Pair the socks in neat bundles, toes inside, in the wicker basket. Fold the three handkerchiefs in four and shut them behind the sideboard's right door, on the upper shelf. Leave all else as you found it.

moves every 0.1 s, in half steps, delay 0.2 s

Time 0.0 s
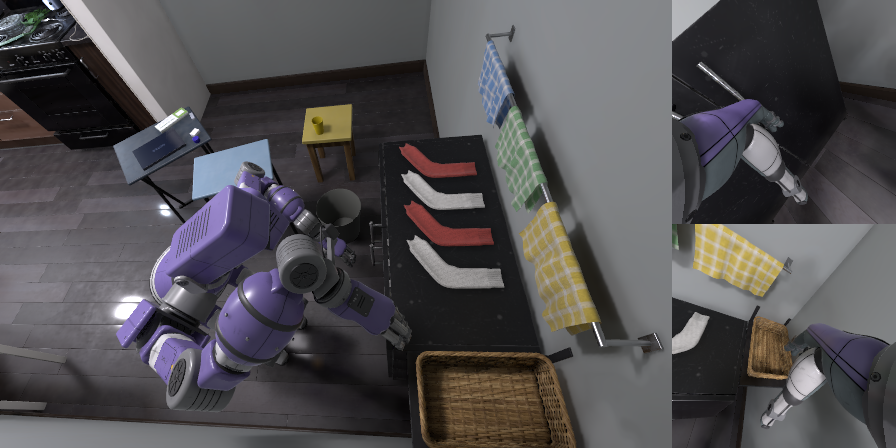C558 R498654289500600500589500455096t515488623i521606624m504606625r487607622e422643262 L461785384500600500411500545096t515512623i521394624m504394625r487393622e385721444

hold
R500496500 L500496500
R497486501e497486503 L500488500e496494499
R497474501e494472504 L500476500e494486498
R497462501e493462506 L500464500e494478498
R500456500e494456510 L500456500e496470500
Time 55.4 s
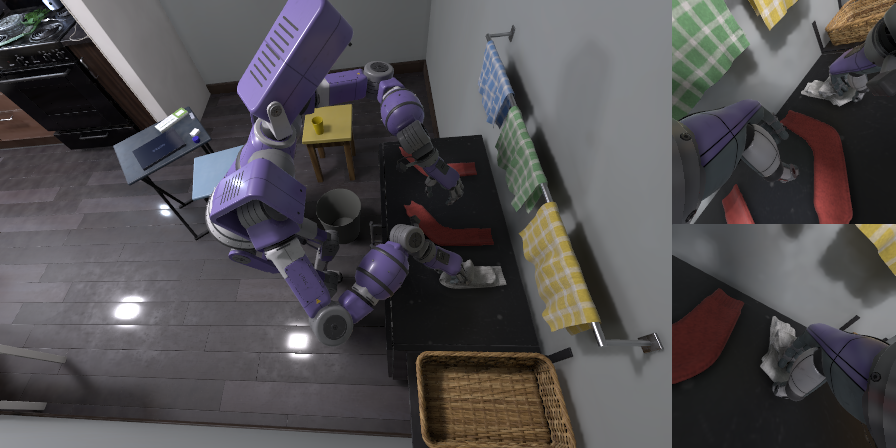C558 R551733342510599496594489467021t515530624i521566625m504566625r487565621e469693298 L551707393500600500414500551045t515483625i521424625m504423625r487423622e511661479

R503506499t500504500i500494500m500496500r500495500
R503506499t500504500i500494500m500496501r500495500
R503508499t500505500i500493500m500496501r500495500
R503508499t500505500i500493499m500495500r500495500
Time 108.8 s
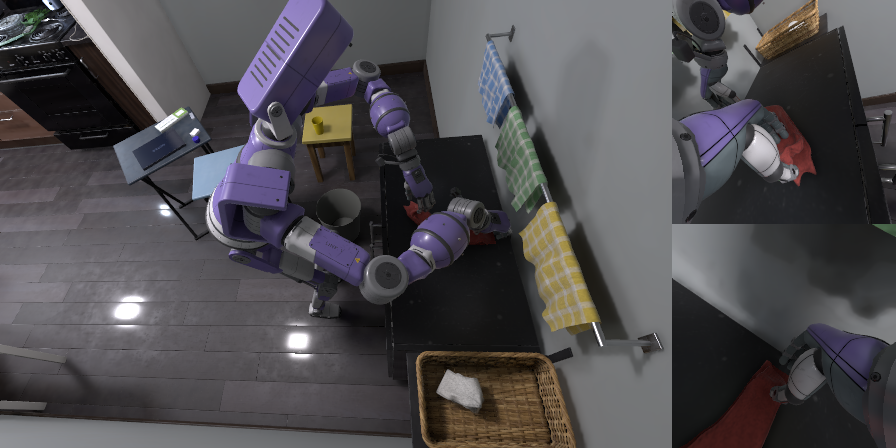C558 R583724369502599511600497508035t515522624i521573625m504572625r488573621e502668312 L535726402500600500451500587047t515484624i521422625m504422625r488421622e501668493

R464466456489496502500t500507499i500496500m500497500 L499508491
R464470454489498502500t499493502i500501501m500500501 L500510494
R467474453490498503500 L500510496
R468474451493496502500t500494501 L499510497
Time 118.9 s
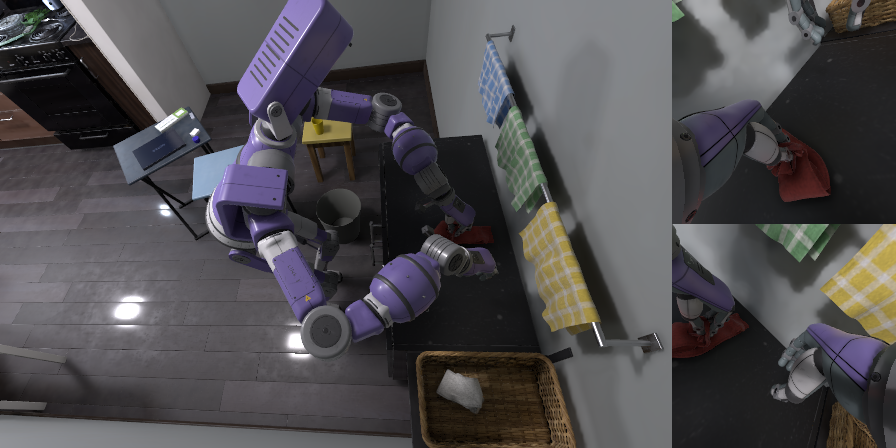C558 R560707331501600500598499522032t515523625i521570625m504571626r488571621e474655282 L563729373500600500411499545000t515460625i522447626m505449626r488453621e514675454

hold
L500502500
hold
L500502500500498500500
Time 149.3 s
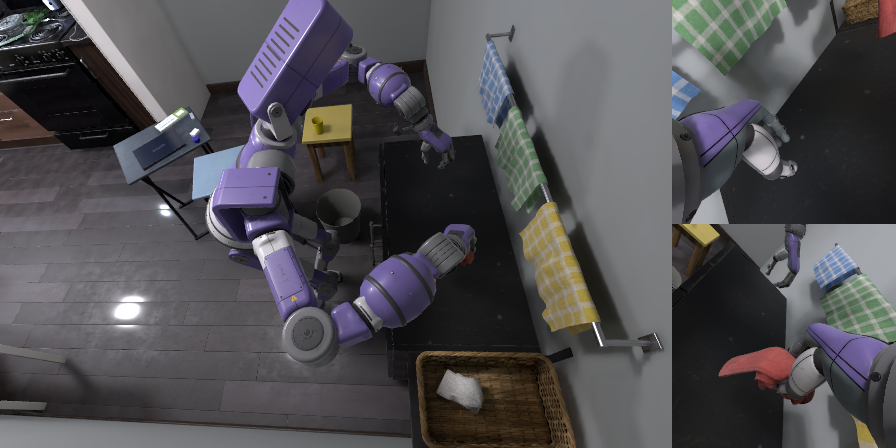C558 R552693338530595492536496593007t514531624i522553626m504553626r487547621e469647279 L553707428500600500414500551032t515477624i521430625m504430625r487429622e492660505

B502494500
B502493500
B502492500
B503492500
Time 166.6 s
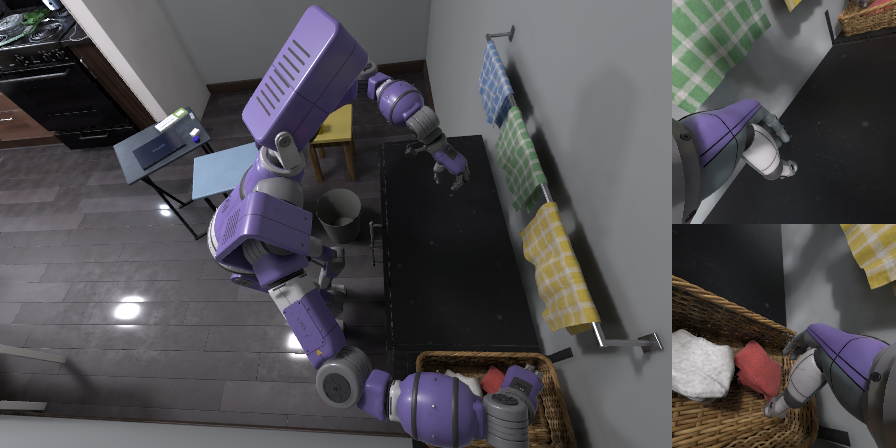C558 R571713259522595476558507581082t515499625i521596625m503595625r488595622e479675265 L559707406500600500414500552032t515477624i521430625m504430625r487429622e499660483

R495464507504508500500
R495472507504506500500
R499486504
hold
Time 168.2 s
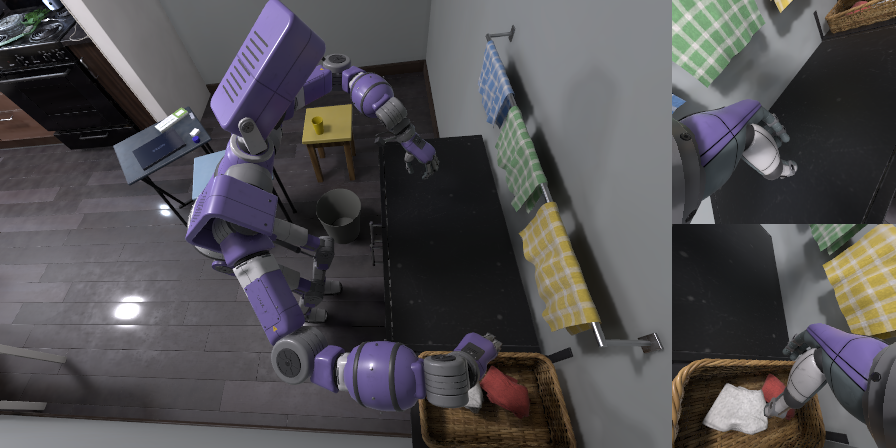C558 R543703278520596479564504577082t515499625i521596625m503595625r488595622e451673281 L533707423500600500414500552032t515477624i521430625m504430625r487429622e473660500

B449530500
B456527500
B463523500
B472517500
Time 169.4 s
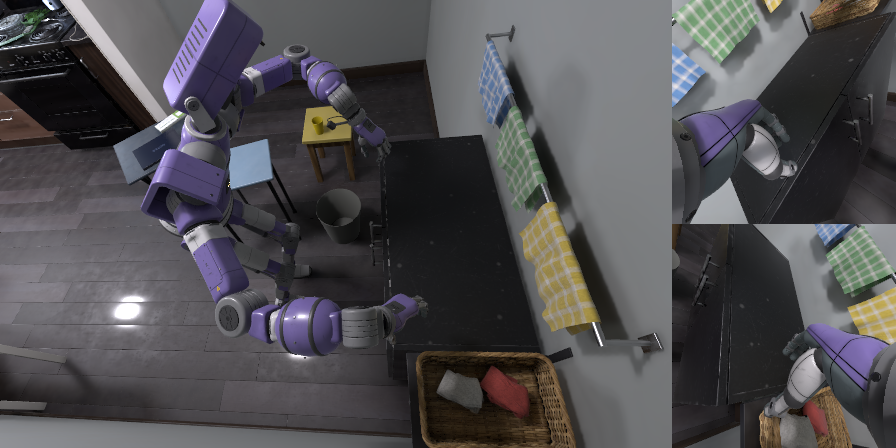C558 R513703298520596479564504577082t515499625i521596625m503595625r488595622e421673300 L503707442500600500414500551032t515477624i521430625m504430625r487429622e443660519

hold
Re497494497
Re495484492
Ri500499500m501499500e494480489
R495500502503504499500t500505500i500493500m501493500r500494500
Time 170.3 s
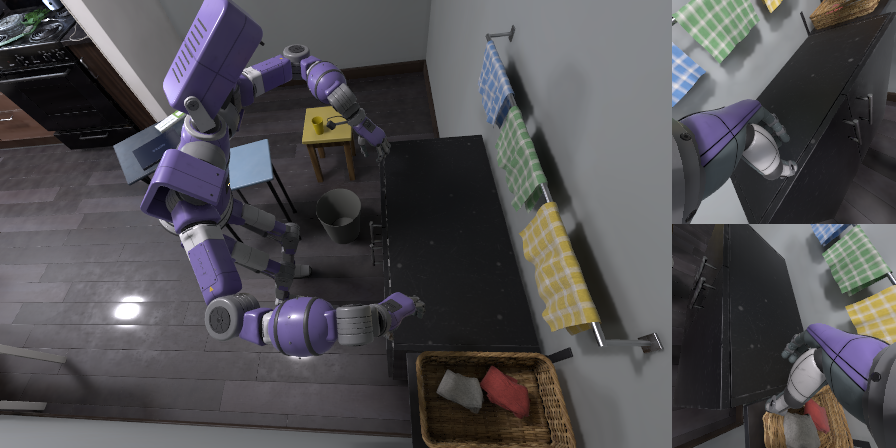C558 R510703300519596481569501572061t515508625i521584625m504584625r488585622e415670297 L503707442500600500414500552032t515477624i521430625m504430625r487429622e443660520

R466502527514528497500t500503500i500496500m500496500r500496500e440474477
R466502527514528497500t500502500
R468504526514526497500t500502500i500498500m500499500
R470504527514526497500t501513498i500492499m500496499
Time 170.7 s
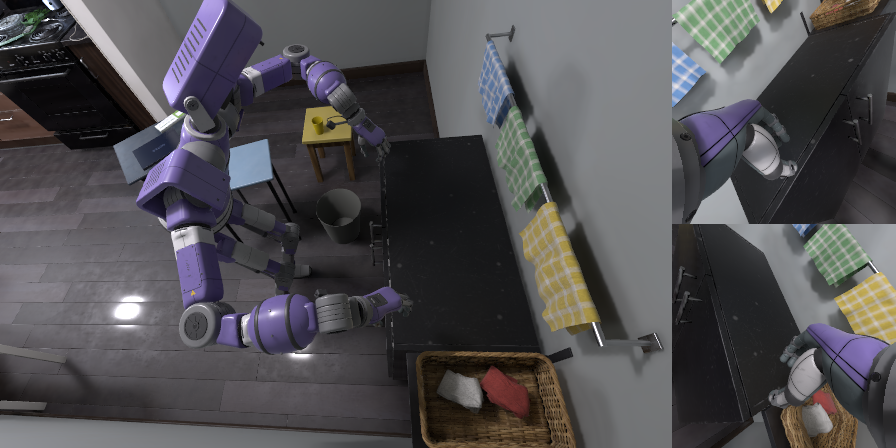C558 R503704305518597486583493556048t515514625i521578625m504577625r488578622e403665291 L503707442500600500414500552032t515477624i521430625m504430625r487429622e443660520

R472504528514528497500t500503500i500498500m500499500
R472506528514528497500t500498500i500502500m500501500
R472506528514528497500
R474506528514528497500
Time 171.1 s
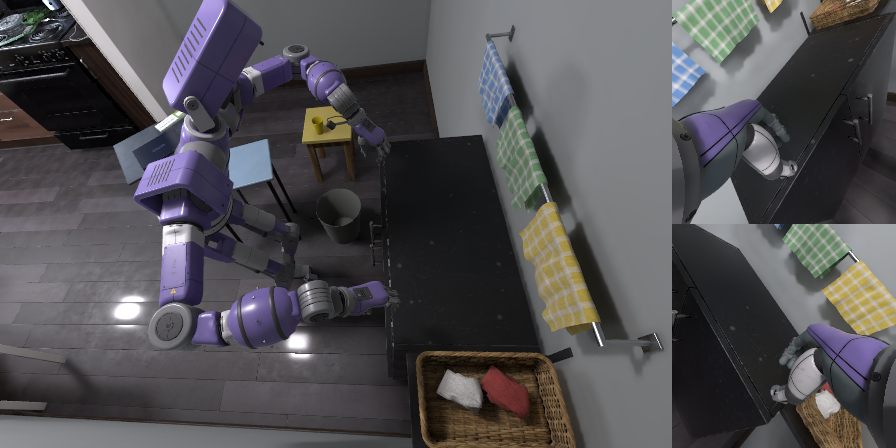C558 R496705312518598493593485534043t515518624i521576625m504576625r488578622e394654288 L503707442500600500414500551032t515477624i521430625m504430625r487429622e443660520

R476508529516528498500
R476508529516528498500
R477508527514528497500
R479508526517526496500
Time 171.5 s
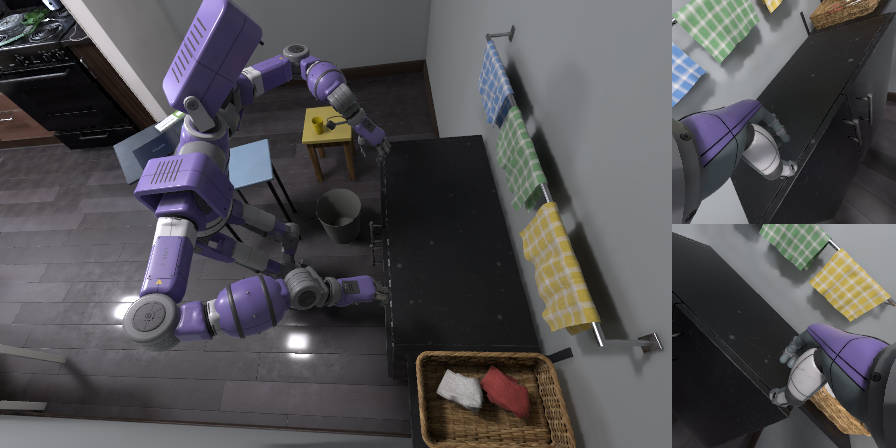C558 R491707318519598499597481515045t515517624i521577625m504577625r488578622e392641288 L503707442500600500414500551032t515477624i521430625m504430625r487429622e443660520

R479510526519524495500
R478512528519524495500
R478514528520524493500
R478518528520524493500
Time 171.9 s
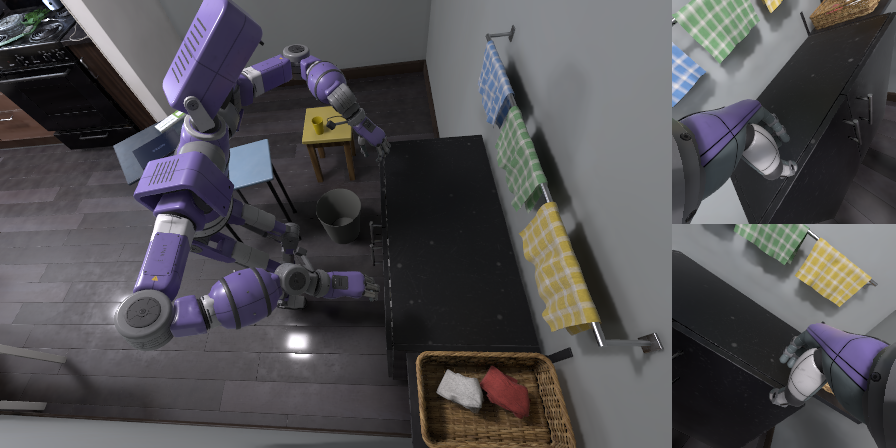C558 R486709324523597507597477494045t515517624i521577625m504577625r488578622e390639288 L503707442500600500414500552032t515477624i521430625m504430625r487429622e443660520

R477522532520524493500
R479524533520524493500
R481524531520522493500
R481526533520522493500
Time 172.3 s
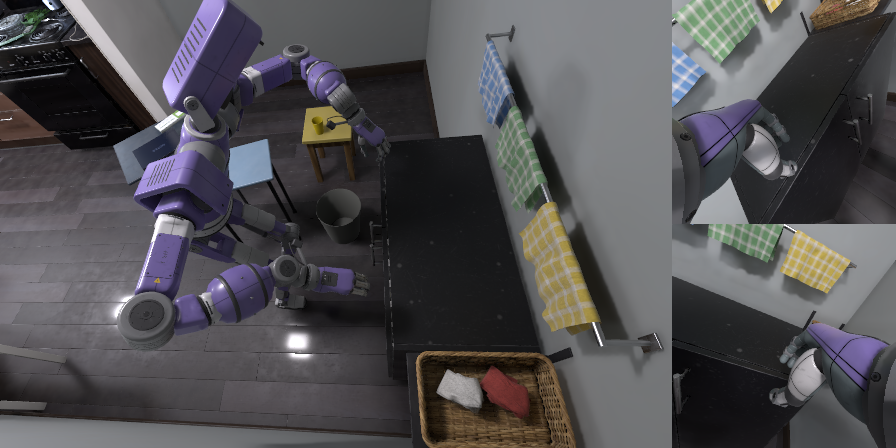C558 R481714332532593518592474471045t515517624i521577625m504577625r488578622e390642288 L503707442500600500414500552032t515477624i521430625m504430625r487429622e443660520

R480530535519524495500
R480532535519524495500
R483532534520522493500
R484534535520522493500
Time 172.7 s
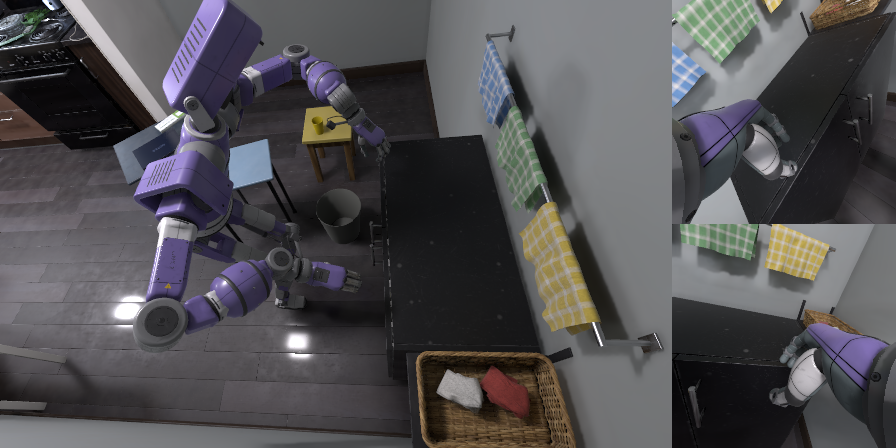C558 R477720339540588525584476452045t515517624i521577625m504577625r488578622e391651288 L503707442500600500414500551032t515477624i521430625m504430625r487429622e443660520

R486536537520524493500
R487536538518524492500
R490536537518524492500
R492538538519524495500
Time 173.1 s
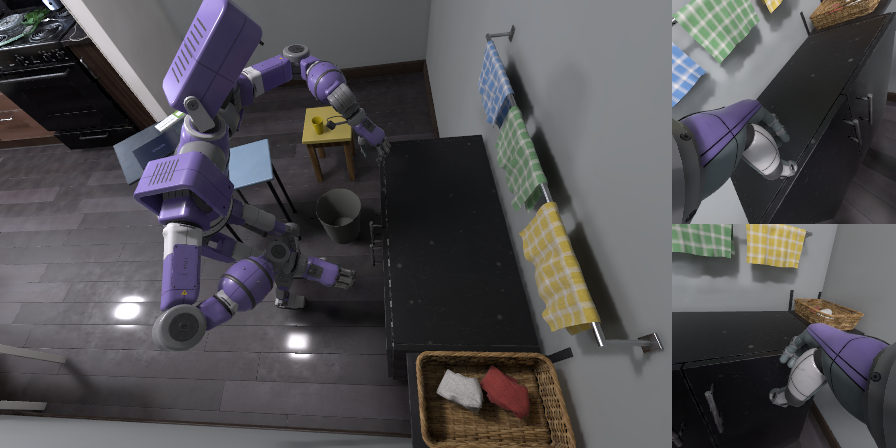C558 R474727347549582530573480435045t515517624i521577625m504577625r488578622e392666290 L503707442500600500414500551032t515477624i521430625m504430625r487429622e443660520

R494540538519522495500
R496542537518522492500
R501542537518524492500
R503540536520524493500
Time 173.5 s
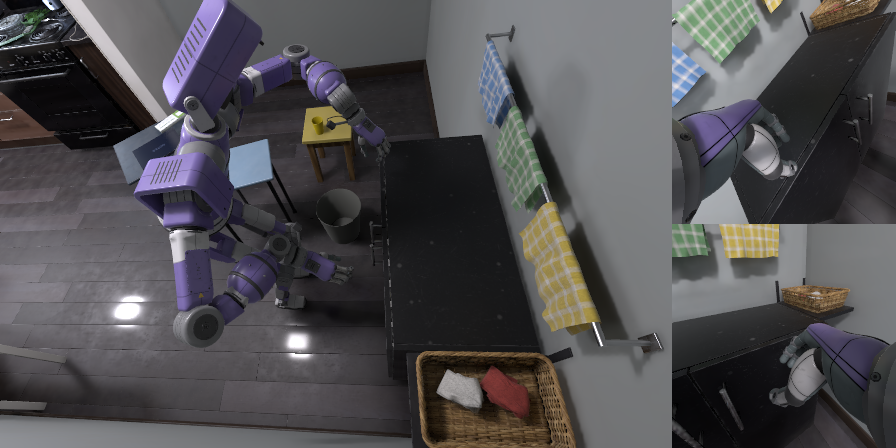C558 R473736356559574532559487421045t515517624i521577625m504577625r488578622e392683297 L503707442500600500414500551032t515477624i521430625m504430625r487429622e443660520

R504542538520522493500
R509540538517522494500e505564553
R513540537517520494500
R529542537512514496500
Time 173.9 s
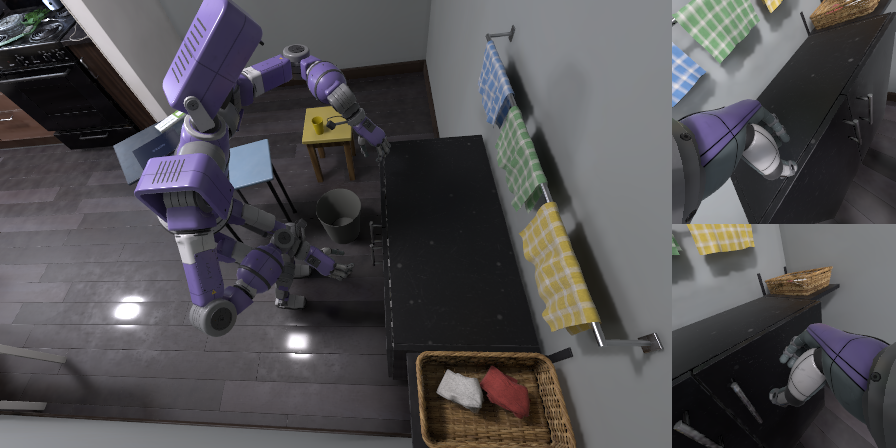C558 R474743363567568531546496411045t515517624i521577625m504577625r488578622e391699309 L503707442500600500414500551032t515477624i521430625m504430625r487429622e443660520

R548546536505506498500
R557540531
R551532522e538522536
R534520513
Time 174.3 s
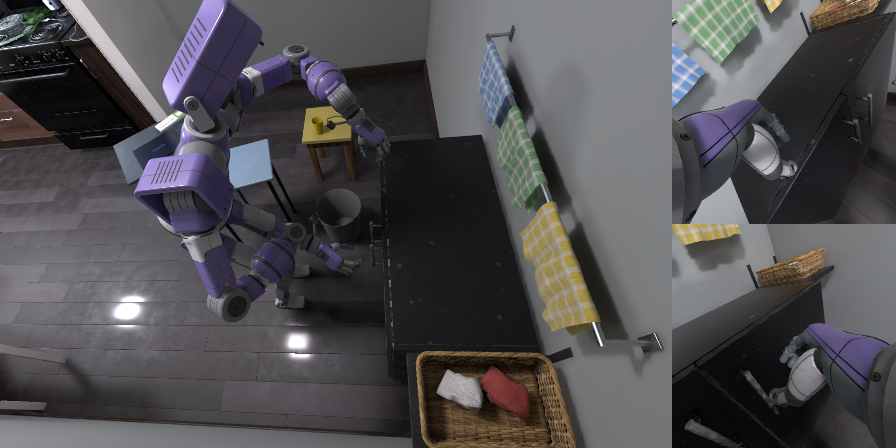C558 R485753371570564531540500408045t515517624i521577625m504577625r488578622e396709321 L503707442500600500414500551032t515477624i521430625m504430625r487429622e443660520

R513508505
R502502501
hold
Rt500501500r500499500
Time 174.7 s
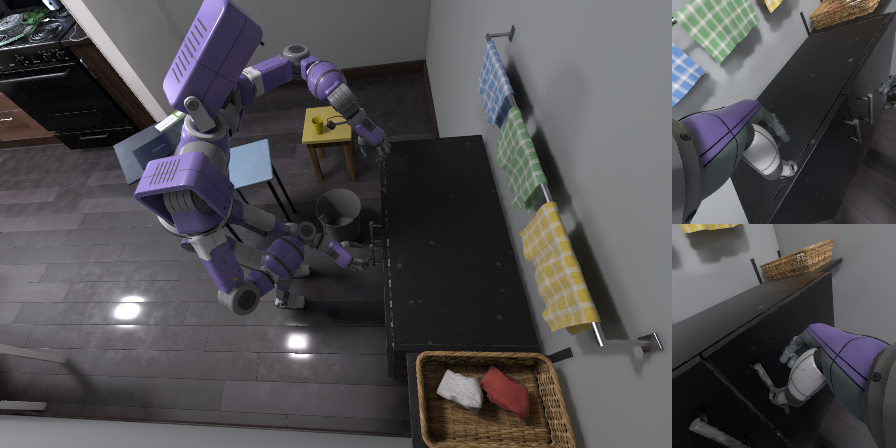C558 R488755373570564531540500408045t515517624i521577625m504577625r488578622e399711324 L503707442500600500414500552032t515477624i521430625m504430625r487429622e443660520

R502502501t500505500i500496500m500496500r500495500
R507508503
R514514508t500504500i500496500m500496500r500496500
R518516509t500504499m500499500
R520518510t501514497i500493499m500497499
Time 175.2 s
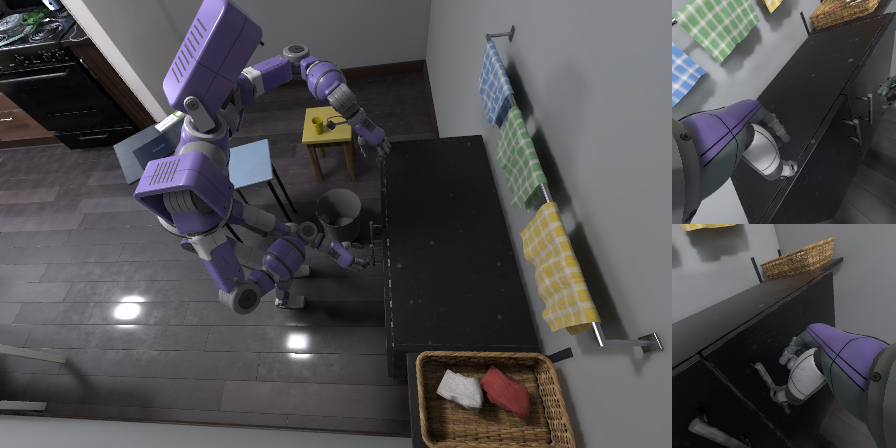C558 R489757373570564531540500408037t515521624i521573625m504573625r488573622e400711325 L503707442500600500414500551032t515477624i521430625m504430625r487429622e443660520

R522520511t500502500i500499500m500499500
R522520511t501508498i500495499m500497499
R520520510t499493502i500503501m500500501
R519518507
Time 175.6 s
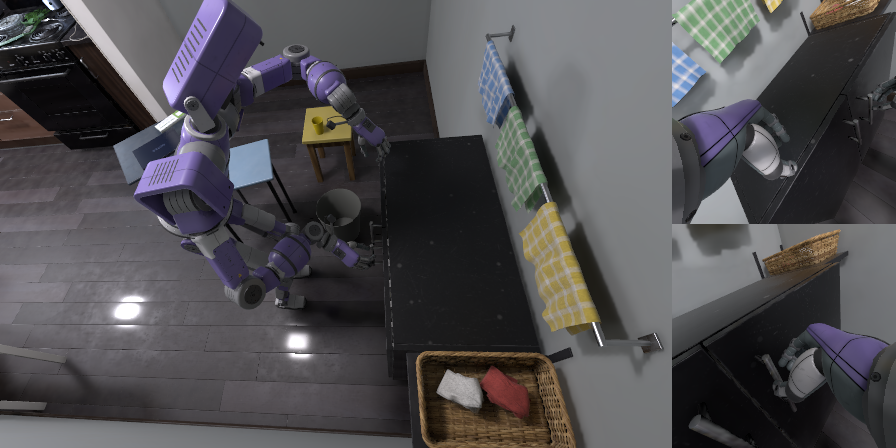C558 R494761376570564531540500408024t516530623i521568624m504571624r488572622e403713330 L503707442500600500414500551032t515477624i521430625m504430625r487429622e443660520

R515514506
R509508504t500497500
hold
hold
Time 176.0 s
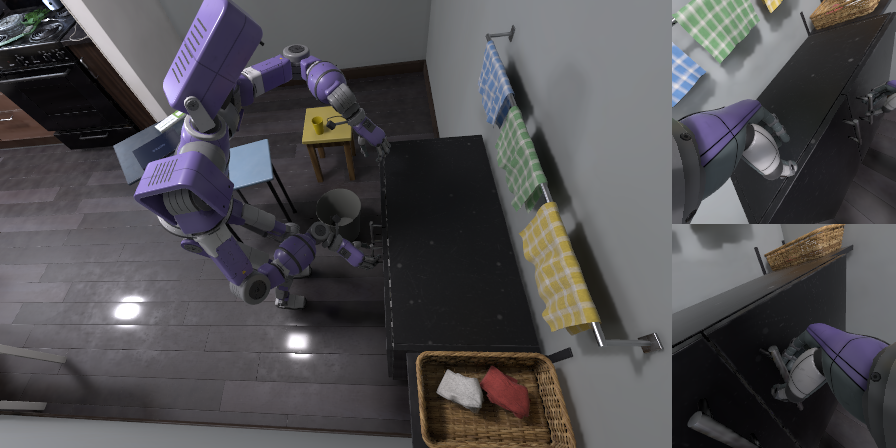C558 R497764377570564531540500408034t515523625i521571626m504571625r488572622e405715333 L503707442500600500414500551032t515477624i521430625m504430625r487429622e443660520

hold
Rt500504500i500496500m500496500r500496500
Rt500505500i500494500m500495500r500495500
Rt500505500i500494500m500495500r500495500
Rt500504500i500494500m500495500r500495500
Rt500504500i500494500m500495500r500495500
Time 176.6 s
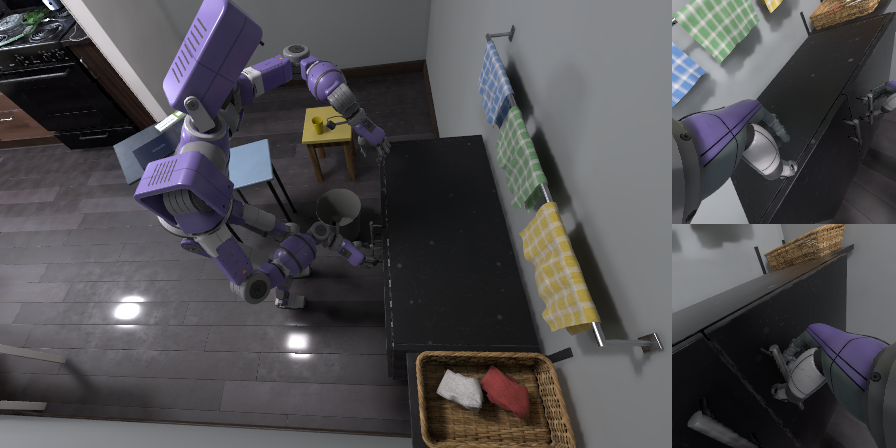C558 R497764377570564531540500408026t515526624i521567626m504567625r488568622e405715333 L503707442500600500414500552032t515477624i521430625m504430625r487429622e443660520

Rt500504500i500494500m500495500r500495500
Rt500504500i500494500m500495500r500495500
Rt500504500i500494500m500495500r500495500
Rt500504500i500493500m500495500r500495500
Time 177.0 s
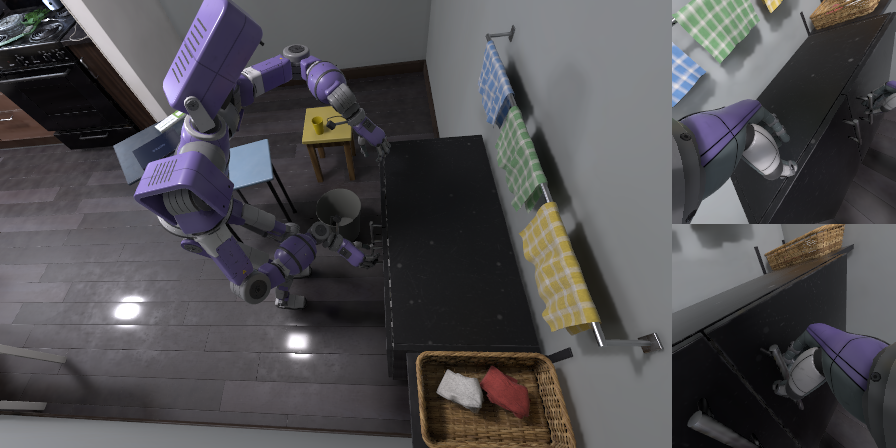C558 R497764377570564531540500408014t515531624i521560626m504561625r488562622e405715333 L503707442500600500414500552032t515477624i521430625m504430625r487429622e443660520

Rt500504500i500493500m500495500r500494500
Rt500505500m500494500r500494500
Rt500505500m500499499r500495500
Rt501509497i500492497m500497498r500494500
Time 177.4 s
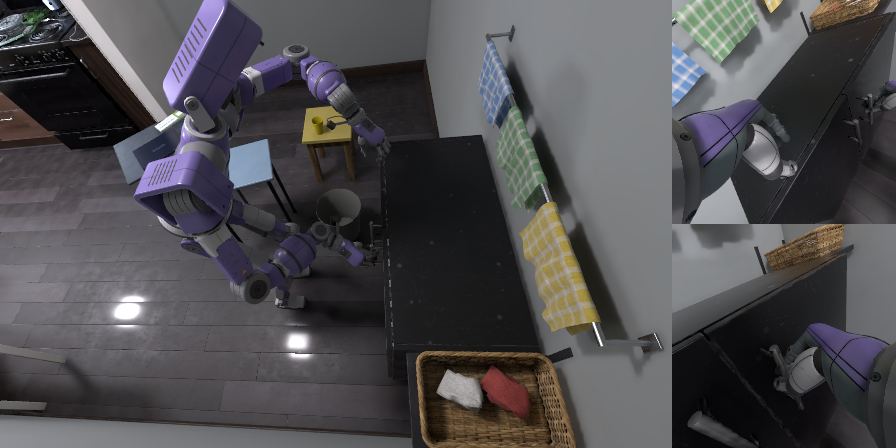C558 R497764377570564531540500408004t515536624i521553626m504556626r488555622e405715333 L503707442500600500414500552032t515477624i521430625m504430625r487429622e443660520

Rt503524489i499484493m500493496r500494498
Rt505536480i497476488m501488494r501494497
R499500504t505539477i497476487m501489494r501493497
Rt505538478i498478488r501494497
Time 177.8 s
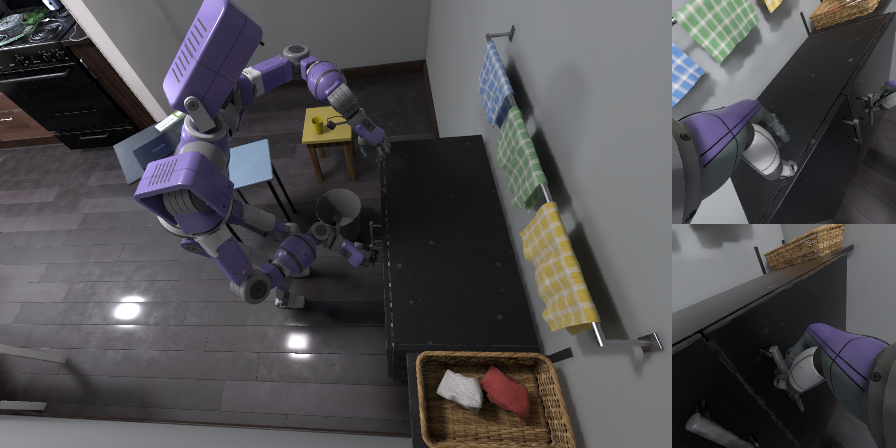C558 R498764377570565531540500408000t516538624i520548625m504553625r487550622e405715333 L503707442500600500414500551032t515477624i521430625m504430625r487429622e443660520

Rt504537479i497479489
Rr502492496
hold
hold
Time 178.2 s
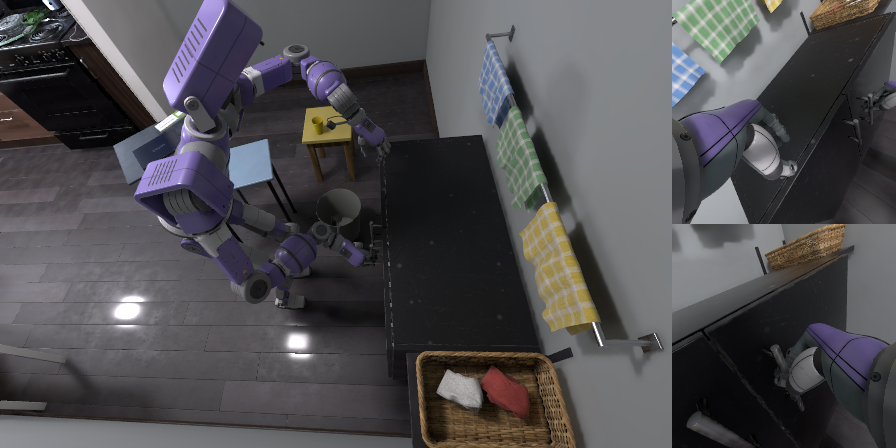C558 R498764377570565530540499408000t516539623i521548625m505553625r487551622e405715333 L503707442500600500414500551032t515477624i521430625m504430625r487429622e443660520

R491498501
R485498501e495496490
R477498500
R470498499
R467498498502498501500
R469498497
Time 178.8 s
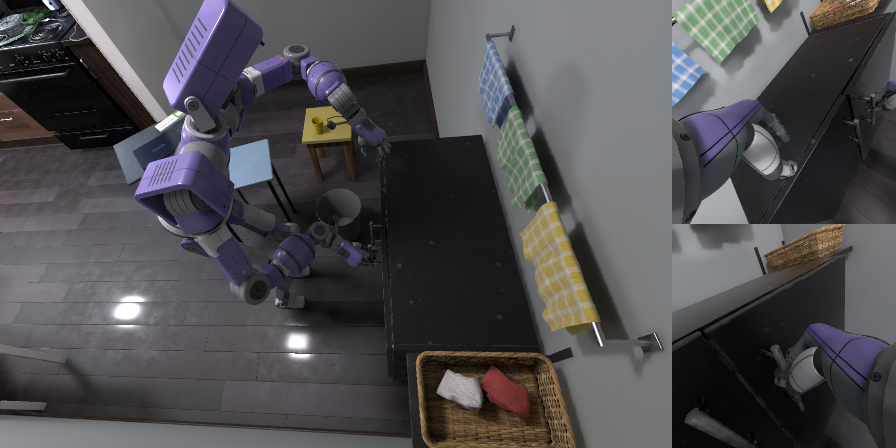C558 R495764377570565530540499408000t516539623i521548625m505553625r487551622e404714331 L503707442500600500414500551032t515477624i521430625m504430625r487429622e443660520

R469498497
R470498495
R470498495503498499500
R472498494
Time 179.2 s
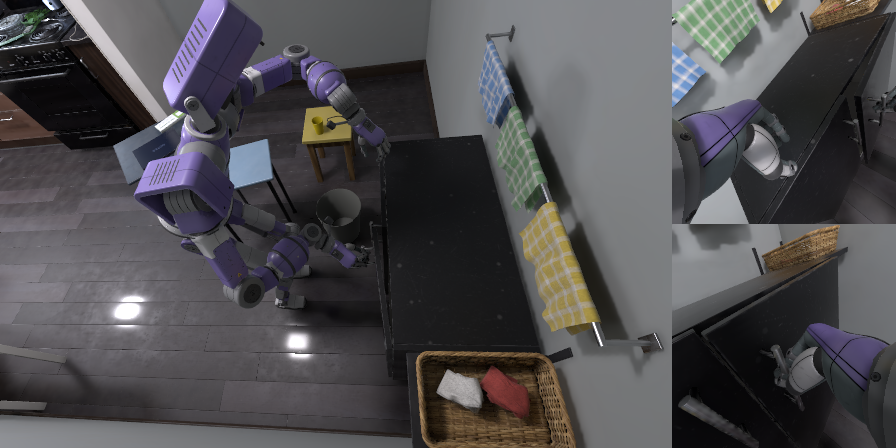C558 R489764376569565531541499409000t515539623i521548625m505553625r487551622e399714329 L503707442500600500414500552032t515477624i521430625m504430625r487429622e443660520

R472498494m500490495r502491495e488492482
R475498492
R479498492
R485500494
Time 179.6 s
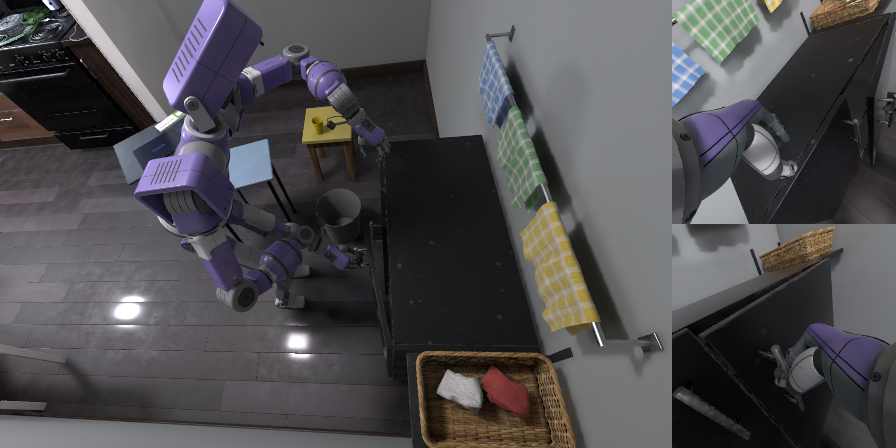C558 R482764375569565532542500409000t515539623i521548625m505553625r487551622e396712325 L503707442500600500414500552032t515477624i521430625m504430625r487429622e443660520

hold
R497500497
hold
hold
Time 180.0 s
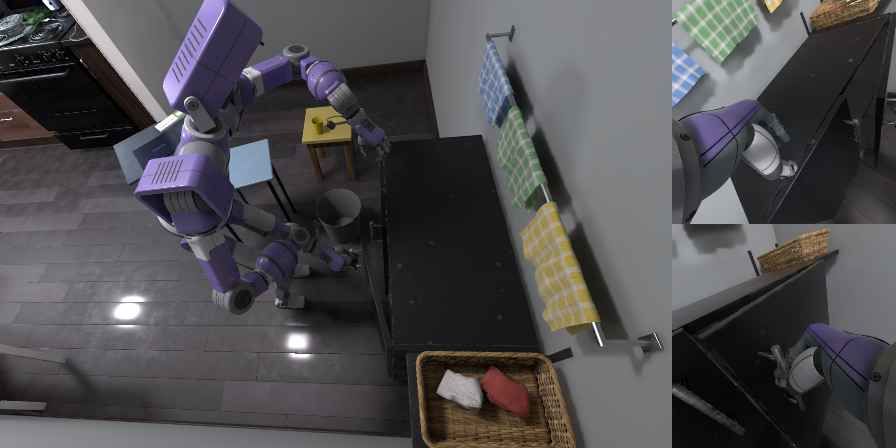C558 R480764374569564532542500409000t515539623i521547625m505552625r487551621e395712324 L503707442500600500414500551032t515477624i521430625m504430625r487429622e443660520

R490500494500498500500
R476500491502496501500e473492487
R461500485502496501500e457490483
R452500479500496500500e456484476
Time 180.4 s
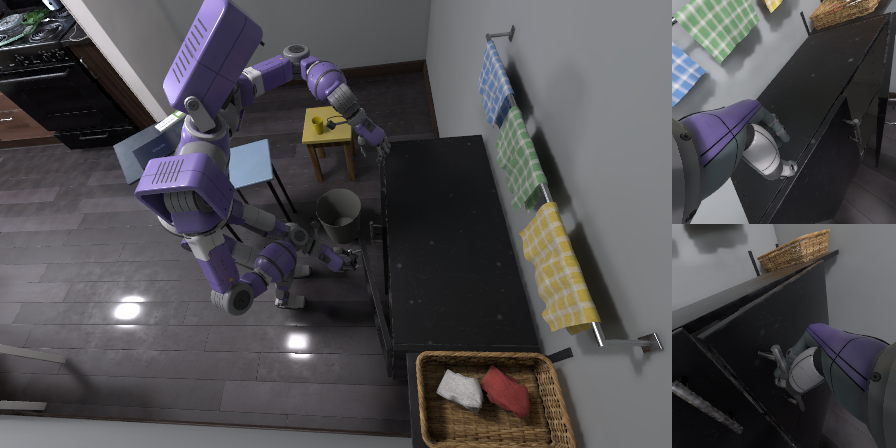C558 R477764373569565534544500410000t515539623i521547625m505552625r487551621e392711323 L503707442500600500414500551032t515477624i521430625m504430625r487429622e443660520

R449500476500494500500
R450500474i497480489m500491495r503490495e458474471
R451500472502496501500e451476477
R451500470502494501500e447474477
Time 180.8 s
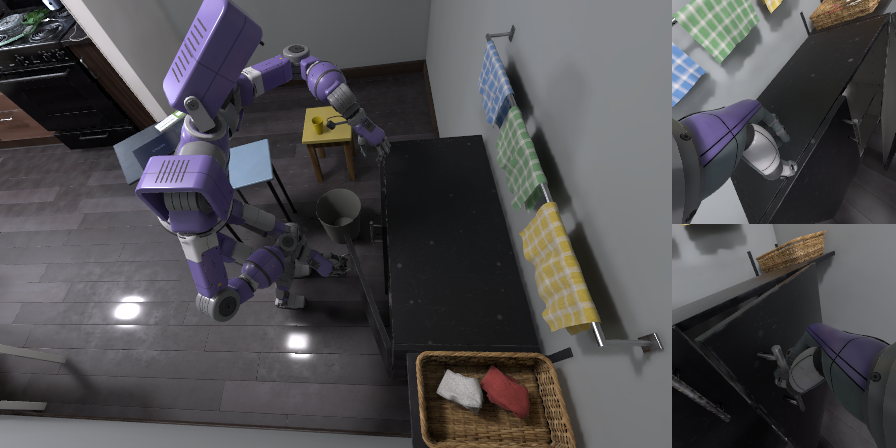C558 R465764369567565536548500412000t515539623i521546624m505552625r487551621e383707318 L503707442500600500414500552032t515477624i521430625m504430625r487429622e443660520

R453498467501494498500t506537479i497482490m500492496r501491495e449470478
R454498465501496498500e452468479
R456500464500496500500e455466478
R457500462502496501500i497482491e457464479
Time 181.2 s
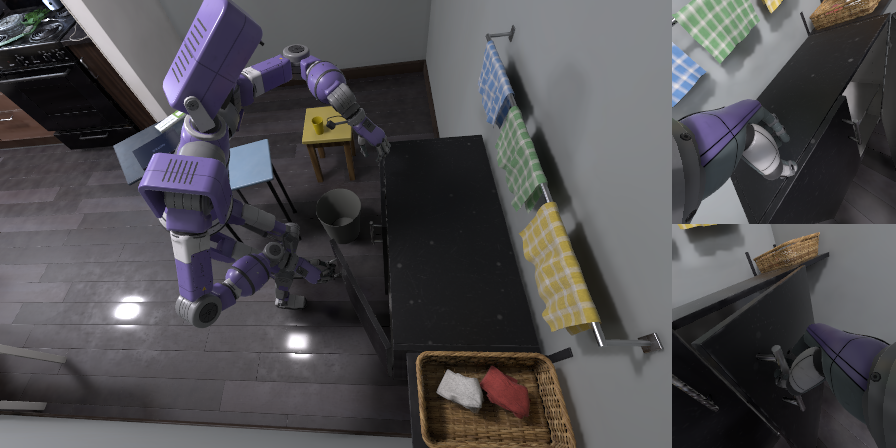C558 R456764364566565539551500414000t514539623i521546624m505552625r487552621e372701313 L503707442500600500414500552032t515477624i521430625m504430625r487429622e443660520

R459500461503496499500t507537479e460462480
R460500459501494498500i497481490e462460481
R462500460500494500500e458462488
R463498458502496501500e432466508
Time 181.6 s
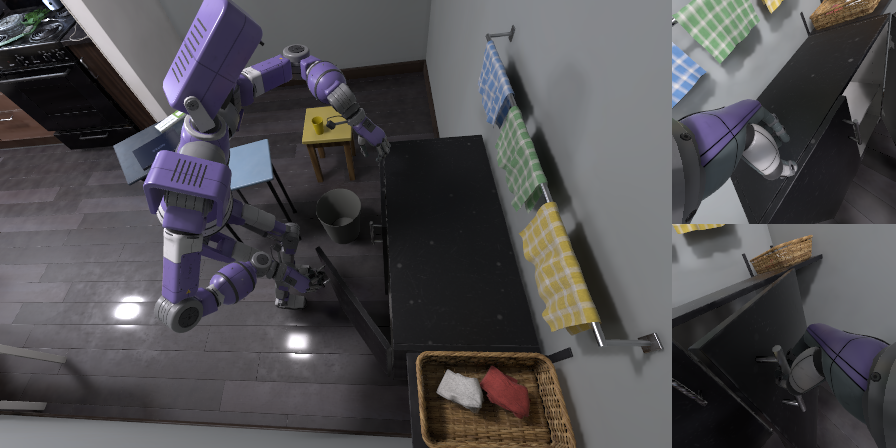C558 R446764356564565542555500416000t514539623i521546624m505550624r487551621e364694309 L503707442500600500414500552032t515477624i521430625m504430625r487429622e443660520

R465498457503496499500e408474537
R467498453501494498500r503490495e393482566
R469498452501496498500e391492597
R471498448501496498500m500495497r502490495e396510642
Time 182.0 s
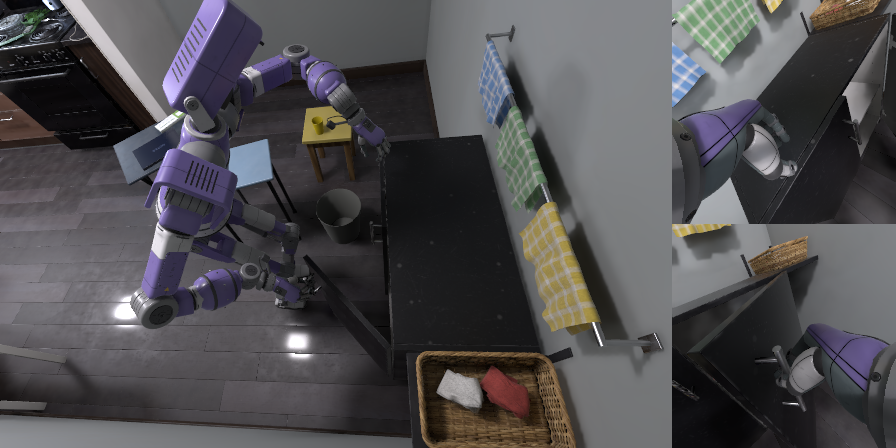C558 R438764349562564545559500419000t514539623i521546624m505550624r487552621e345688316 L503707442500600500414500552032t515477624i521430625m504430625r487429622e443660520

R479498449498496499500r501491495e421536686
R476500452t508538479e460542682
R479500460500500500500t507538479i497479488m500493495r500497499e492528615
R482500459502498501500e502512539
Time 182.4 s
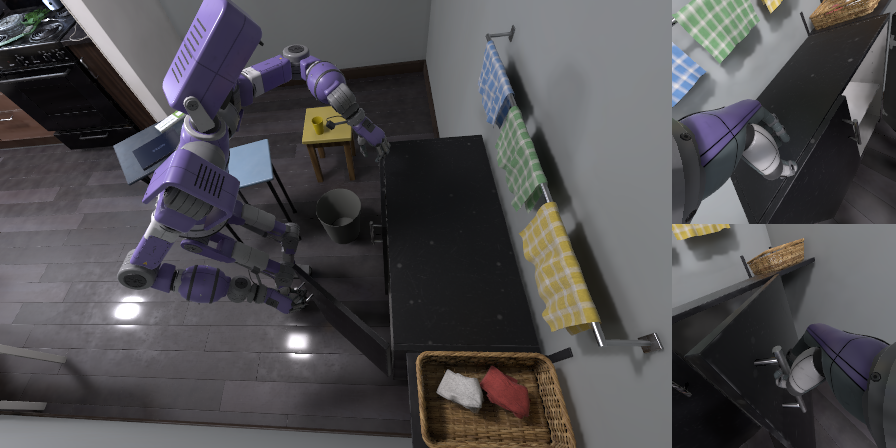C558 R432764340560565547561500421000t514539623i521545624m505549623r488552620e328693350 L503707443500600500414500552032t515477624i521430625m504430625r487429622e443660520

R478500451502496501500m500492495e501502498
R476500446500494500500m500492496r501495498e500496478
R480500447500494500500e502494468
R482500446501496498500e503494465
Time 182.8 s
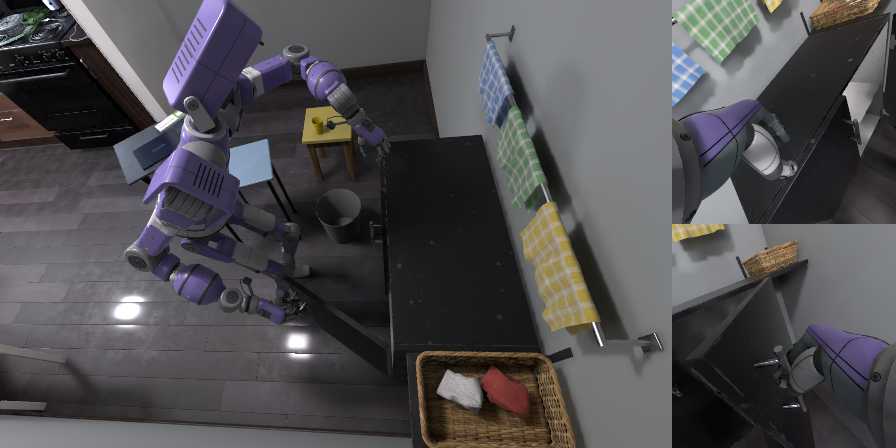C558 R426764331558565549564500423000t513540623i521545624m503549623r487553621e328694355 L503707442500600500414500552032t515477624i521430625m504430625r487429622e443660520

R481500443501496498500e503492458
R486500452502494501500e504492457
R491500462e505494465
R497500475t509537480e504498478
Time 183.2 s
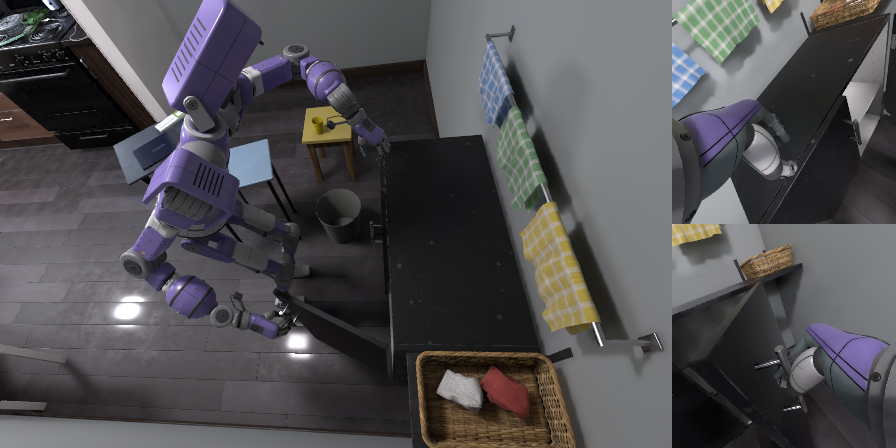C558 R422764320557565551567500426000t512540623i521544624m502548623r488553621e328693348 L503707442500600500414500552032t515477624i521430625m504430625r487429622e443660520

Ri497479488r501494497
Rm503492496
hold
hold
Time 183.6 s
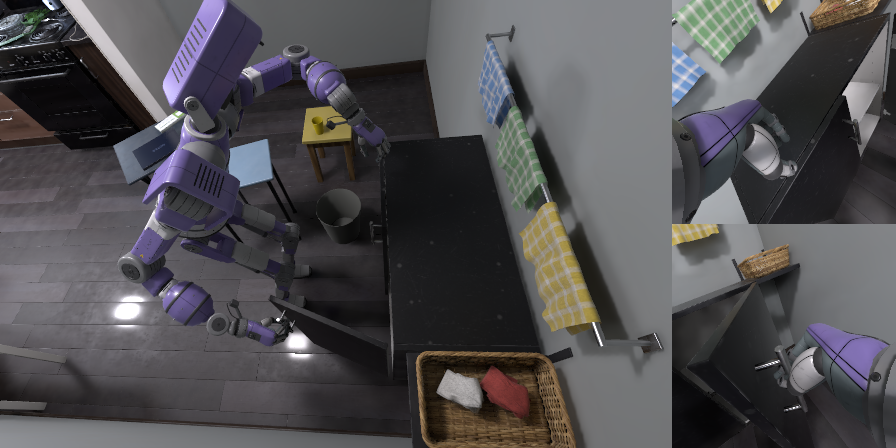C558 R421764317557565551567500426000t512540623i521545624m504548623r488553621e328692346 L503707442500600500414500552032t515477624i521430625m504430625r487429622e443660520

R504498491500498500500
R501498481
R497500469503496499500r501495498
R494500459503496499500
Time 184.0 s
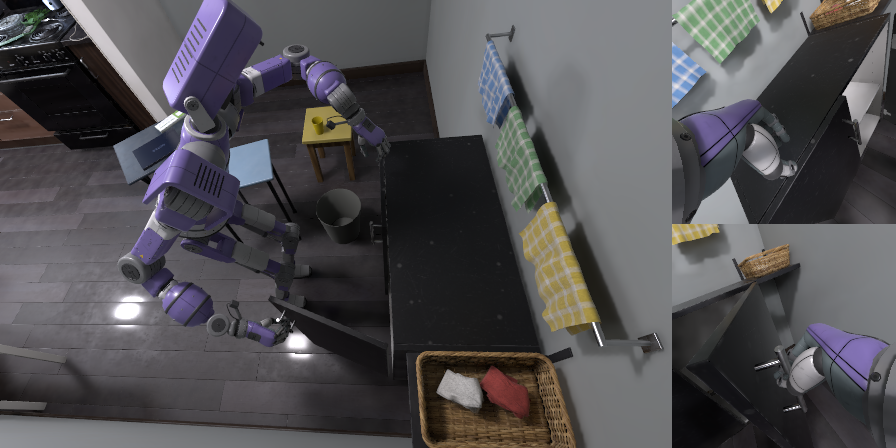C558 R420764315556565552568500427000t513540623i521545624m507547623r488553621e329692345 L503707442500600500414500552032t515477624i521430625m504430625r487429622e443660520

R494498455500496500500
R495498453500496500500
R495500453500494500500
R497500452r501494497
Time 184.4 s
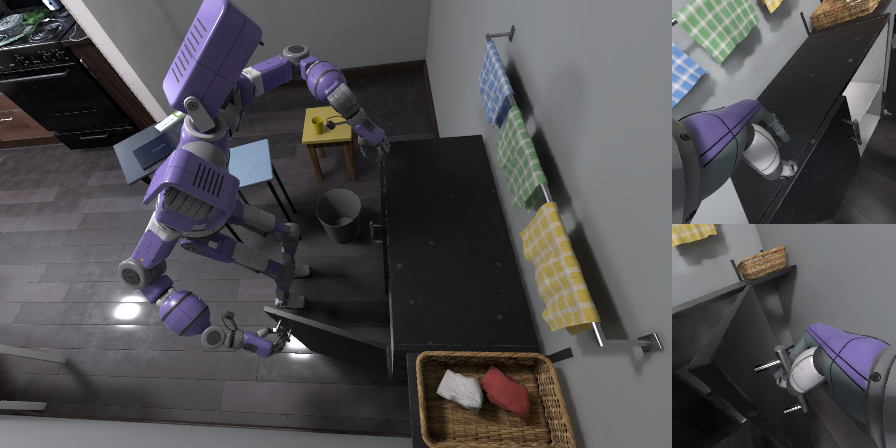C558 R418764307554565553570500429000t513540623i521545624m507548624r488553621e331693340 L503707442500600500414500552032t515477624i521430625m504430625r487429622e443660520

R498500454502496501500
R498500454502494501500
R499500452
R502498451500496500500e527508470
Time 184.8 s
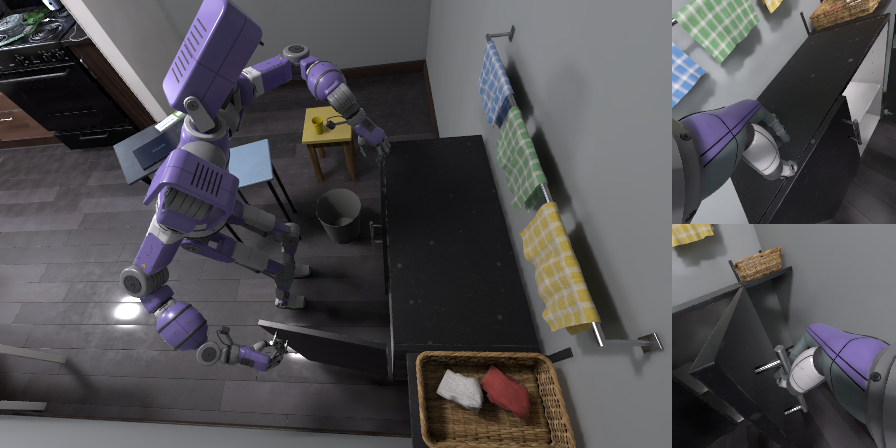C558 R416764296552565556573500432000t513540623i521545624m507548624r488554621e335693333 L503707442500600500414500551032t515477624i521430625m504430625r487429622e443660520

R501498453500494500500
R504500452t509537480
R504500452502496501500
R503498454502496501500
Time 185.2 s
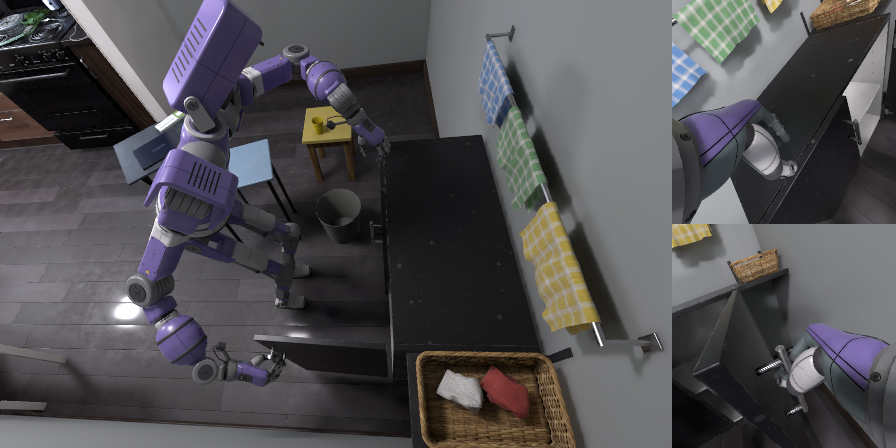C558 R416764287551565557575500434000t513540623i521545624m507548624r488554621e341695327 L503707442500600500414500551032t515477624i521430625m504430625r487429622e443660520

R505500459500496500500
R506500468
R503500482
R502500494502498501500
